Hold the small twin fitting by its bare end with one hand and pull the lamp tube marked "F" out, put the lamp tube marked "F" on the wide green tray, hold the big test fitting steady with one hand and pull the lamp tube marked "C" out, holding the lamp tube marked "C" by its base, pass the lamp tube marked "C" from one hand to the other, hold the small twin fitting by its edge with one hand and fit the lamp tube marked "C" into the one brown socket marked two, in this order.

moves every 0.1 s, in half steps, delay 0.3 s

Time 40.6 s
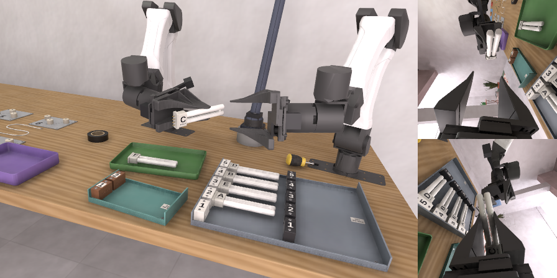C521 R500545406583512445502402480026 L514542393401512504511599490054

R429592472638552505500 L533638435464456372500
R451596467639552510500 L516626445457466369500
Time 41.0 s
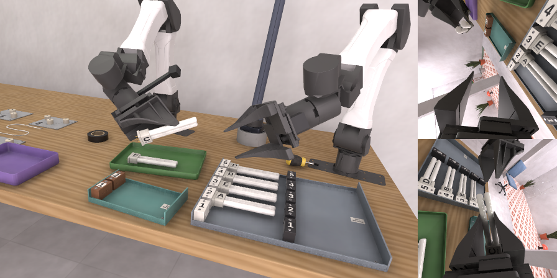C521 R485551396567543440490425435026 L514553381415546474551585484054

R484590484622542533500 L488568484439492385500
R487586496604534534500 L483550494442500405500
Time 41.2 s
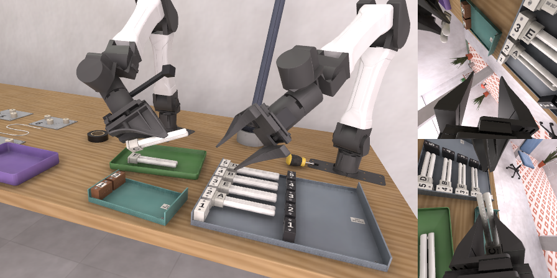C521 R481556391560560447483445418026 L511560377431563464571567481054

R488582504583526533500 L482542499449502424500
R489582510 L490548499464504449500
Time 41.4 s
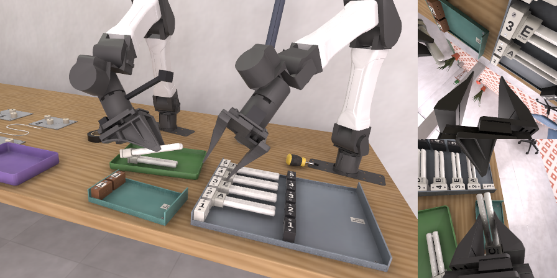C521 R480560386552575460477467409026 L506566377450573454586544475054

R492580511538512515500 L502556500
R496566513523506507500 L512550498489500479500
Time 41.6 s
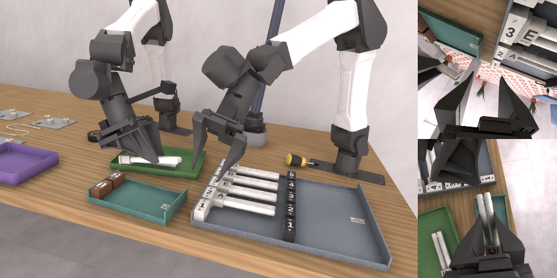C521 R479565382544585473473484405026 L501569378464575445593523470054

R499546508514504502500 L513538494494498487500
L511528494
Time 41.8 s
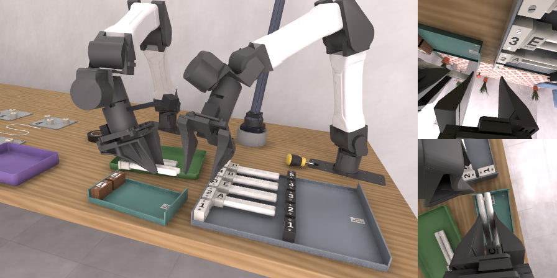C521 R479569382539591483470495405026 L499572379471574439594510466054

hold
hold
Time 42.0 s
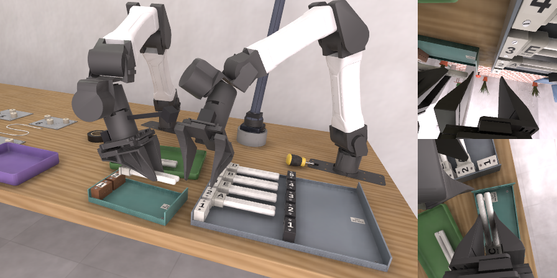C521 R479574383537592487469499405026 L500575379474574438594505466054

R500518500504502499500 L498516498499496496462
R495518495502500500500 L488510502500494498500
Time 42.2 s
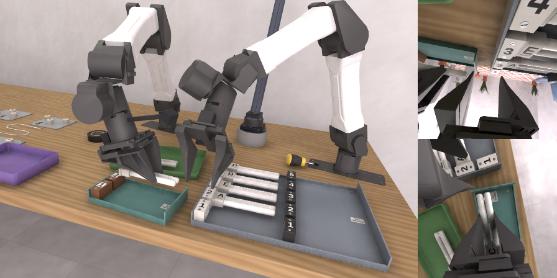C521 R479574383537592487469500405026 L500575379475574437594504467054

R493524491 L473512506
R490534489 L455512510498494500500
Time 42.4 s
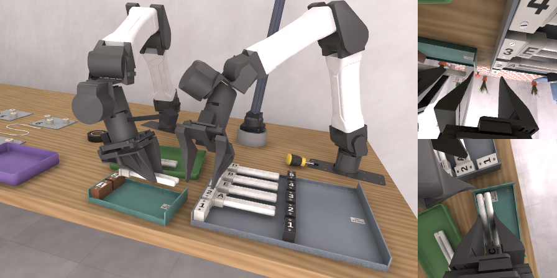C521 R479574383537592488469500405026 L500575379475574437594504467054

R493548495504498499500 L445518512499496504500
R494556501504498499500 L449528511497498505500
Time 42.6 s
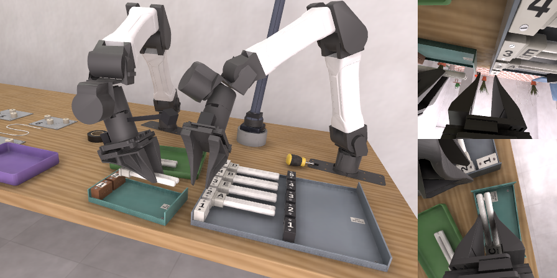C521 R478574383537592488468500405026 L500576379476574437594503467018

R495554505504498499500 L475548508498498500500
R495552511 L494560503499498496500
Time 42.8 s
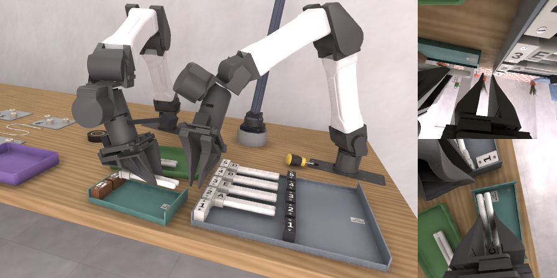C521 R478576383537592489468501405026 L496576379475573437595504468016

R495544511506500499500 L504554499499498494500
R495536509 L510548501
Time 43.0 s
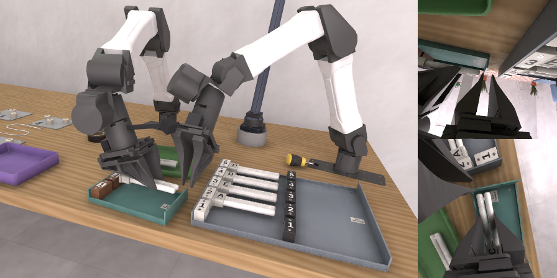C521 R478579383537592489468502405026 L493578381475573437594505468016

hold
hold
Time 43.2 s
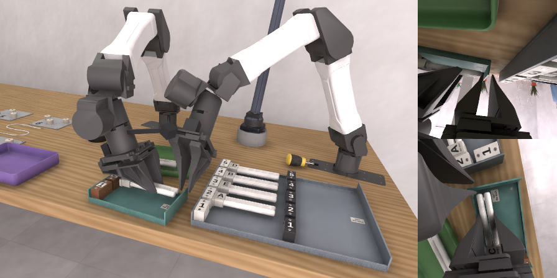C521 R478581384538592490469503405026 L492581381475574437595504468016

hold
hold
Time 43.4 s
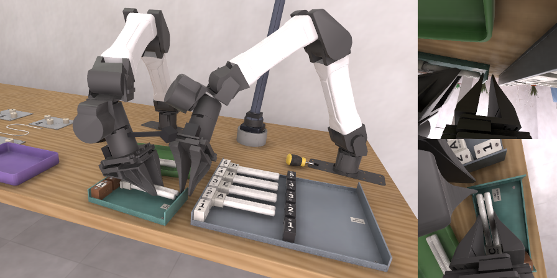C521 R478582384538592491468503405026 L493583381476574437595503468016

R488510504500500500500 L504520497499498496484
R484502504498500500500
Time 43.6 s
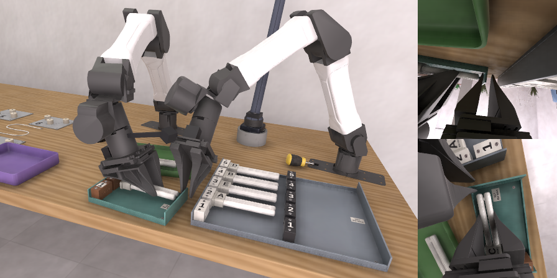C521 R478583384538592491468503405026 L493584381476574437595503468016

R482502505
R486500504
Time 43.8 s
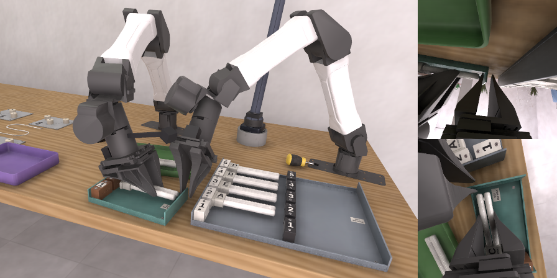C521 R478583384538592490468503405026 L493584381476574437595503468016

hold
hold
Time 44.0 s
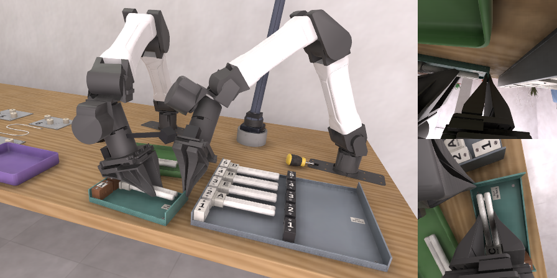C521 R477583384537592490468503405026 L493584381476574437595504468003

R471506508503504510500 L550534495501496478500
R448516518508508517500 L596548490502492457500
R416534532520512525500 L658568492504490431500
R386550549533514532500 L713584494507486404500
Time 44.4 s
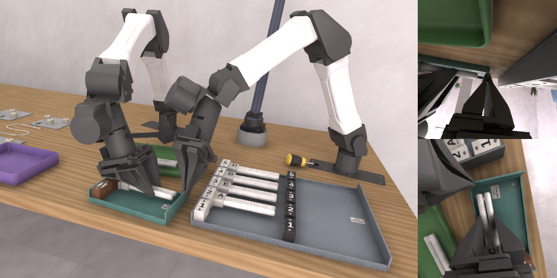C521 R477583384538592490468503405026 L493584381476574437595504468003

R375556558539514533500 L740590496507486394500
R365558562541514535500 L752592496508486388500
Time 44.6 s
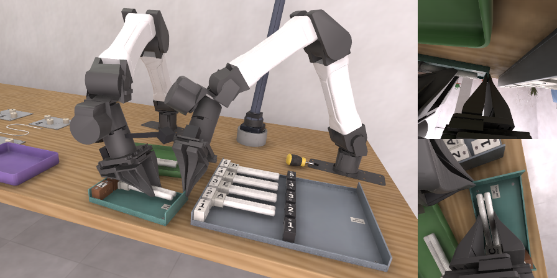C521 R476583384537592490468503405026 L493584381476574437595503468003

R361548562532516540500 L760594497510486383500
R355540561523518547500 L768594498511486379500
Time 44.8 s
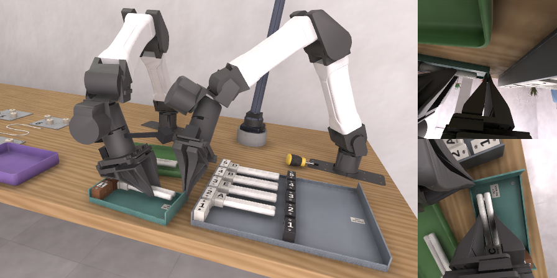C521 R476583385537593491467504406025 L494584380477574437595502468003

R348540564520520554500 L781594498510486373500
R338544570520522558500 L797594498511484367500
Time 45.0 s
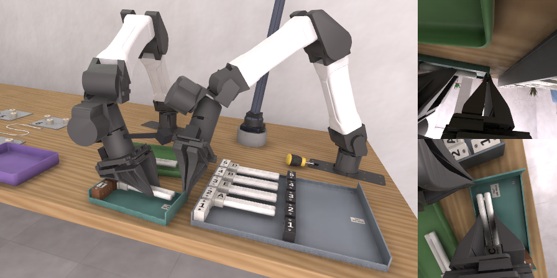C521 R475583385537593494468506405026 L494584380478574436595501468003

R324560582533522560500 L814588494510484359500
R307576594547524562500 L834580489507482350500
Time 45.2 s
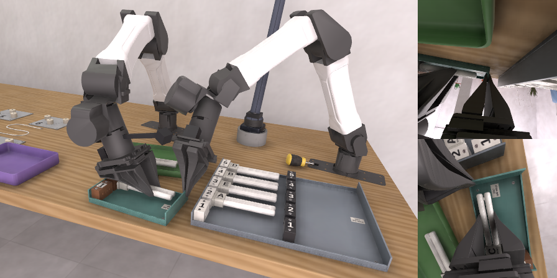C521 R475583385537593493468506405026 L495585380478574436595501468003

R287584607558524566500 L859572485507482335500
R269588622567526571500 L886564483505480324500
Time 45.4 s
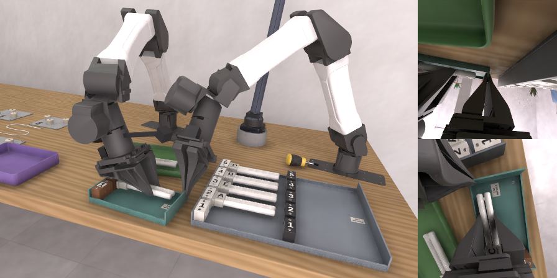C521 R474583385537593491468503405026 L495585380478574436595501468003

R265588624569524573500 L889564483505480322500
R281584618563522570500 L880566486506480327500
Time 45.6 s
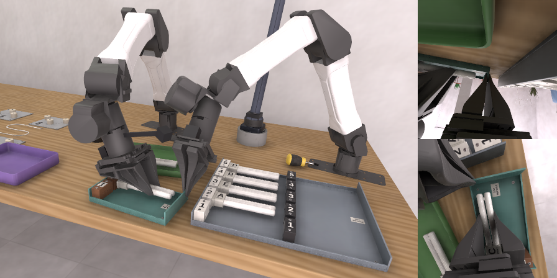C521 R474583386536593490467503406026 L495585380479574436595500468003

R319564590545518560500 L824578492509482353500
R363542558527516549500 L757588500510486385500
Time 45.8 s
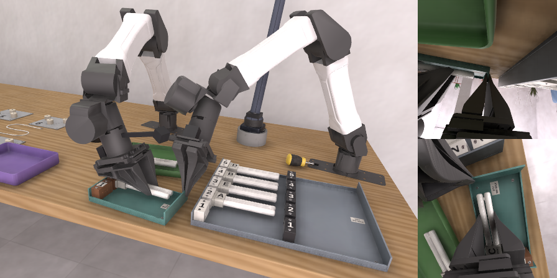C521 R473584386536593492466505406026 L495585380479574436595500468003

R406532538517512534500 L690576499508488416500
R446522520511506519500 L623556499504492445500
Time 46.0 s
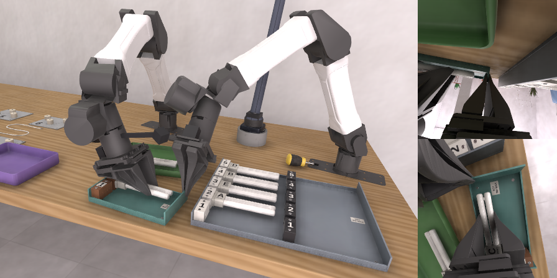C521 R473584386536593494467507406026 L495585380479574436595500469003

R481508507503502508500 L554524498503496475500
R508496497496500499500 L502498502500500500500
R513494494495498497500 L492490501499500504500
L492492499499500504500
hold
R506496497496500499500 L498494498
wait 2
R516488496495498495500 L504520516508504497500
R527480492493496491500 L507540531515506494500
R539474490490494487500 L499544538518508495500
R545470488490494485500 L496544541520510497500
R535474489492494489500 L501540532516508496500
R521482493495496495500 L507532519511504494500
R509486495498498500500 L503514506506500497500
R499490496499500504500 L499496494498498502500
R497492496 L497494492
L497494494498498502500
L495494495
L495494497
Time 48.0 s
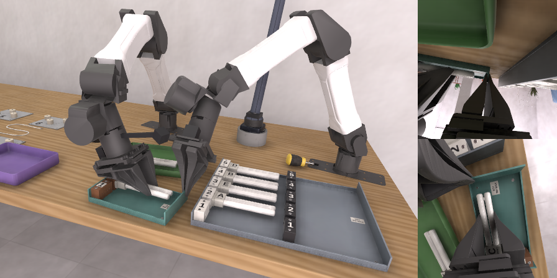C521 R476583385538592493469505405026 L493584382475574438595504468003

R499490496499500504510 L495494497498498502529
hold
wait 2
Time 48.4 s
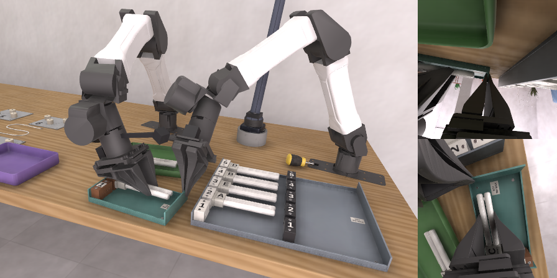C521 R475583385538592493469505405026 L493584381476574437595504468005

R501486496498500502500 L495492497
R502472498498500500500 L497480496
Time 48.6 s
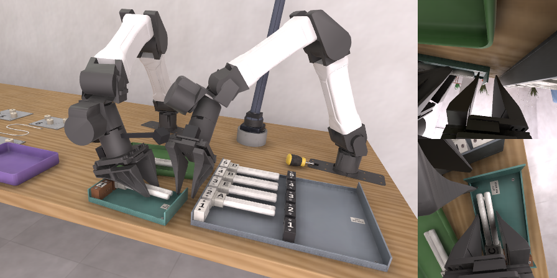C521 R475583385538592493469505405036 L493584381476574437595504468032

R504452499 L499464496
R505428503500500498500 L504446497
R503404510500500498500 L506426501500498500500
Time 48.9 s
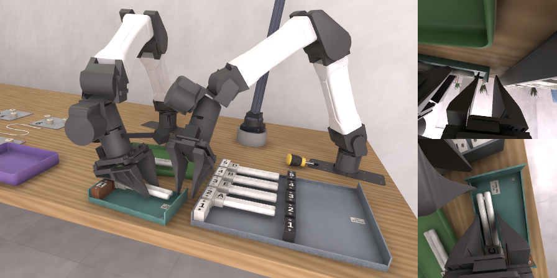C521 R475583385538592493469506405036 L493584381476574437595504468032

R494382515498498498500 L508402501
R481368523498496498500 L511384507499496504500
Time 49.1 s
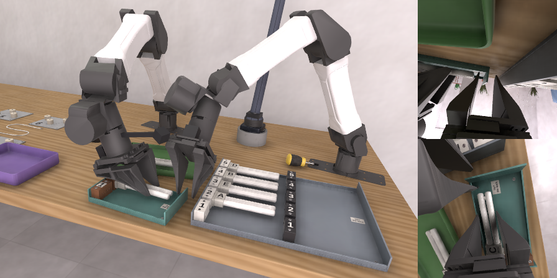C521 R475582386538592494469507405036 L493584381476574437595503468032

R460366530496494501500 L529386520499494504500
R440376533494496501500 L554400539498492502500
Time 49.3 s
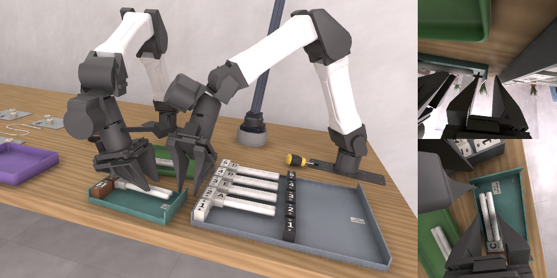C521 R475580386538592495469507405036 L494582381477575438595502468032

R436402531494498501500 L580418563
R445428524494500501500 L599432585
